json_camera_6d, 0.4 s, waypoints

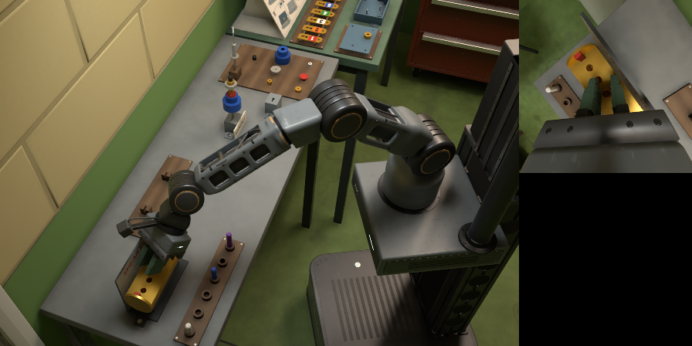R -230 193 1184, -44 82 36, -66 -57 49, 19. Base. Camera 1128, -1 -64 -76
{"arm": {"position": [-0.230, 0.193, 1.184], "rotation": [-0.604, 0.020, -0.796, -0.662, -0.569, 0.488], "gripper": 0.019}, "base": [0.000, 0.000, 0.000]}

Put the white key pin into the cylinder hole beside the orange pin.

{"arm": {"position": [-0.229, 0.185, 1.172], "rotation": [-0.602, 0.022, -0.798, -0.665, -0.567, 0.486], "gripper": 0.019}, "base": [0.000, 0.000, 0.000]}
